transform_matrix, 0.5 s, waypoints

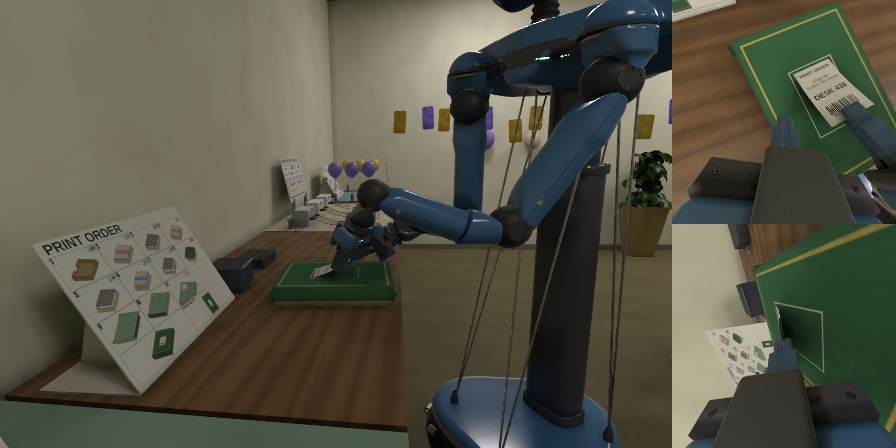R 530 -165 96, 80 -38 -47, -42 20 -88, 0. L 600 -87 103, 24 -47 -85, -88 -48 1, 0. Base. Camera 934 773 395, -36 -91 -19, -93 37 -4
right matrix: -0.430 -0.425 0.797 0.530 -0.903 0.203 -0.380 -0.165 0.000 -0.882 -0.470 0.096; gripper: 0.000
left matrix: 0.409 -0.880 0.242 0.600 -0.745 -0.475 -0.468 -0.087 0.527 0.011 -0.850 0.103; gripper: 0.000
base: 0.000 0.000 0.000

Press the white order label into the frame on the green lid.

right matrix: -0.430 -0.425 0.797 0.527 -0.903 0.202 -0.379 -0.163 0.000 -0.882 -0.471 0.084
left matrix: 0.293 -0.940 0.177 0.620 -0.796 -0.342 -0.499 -0.200 0.529 0.005 -0.849 0.104
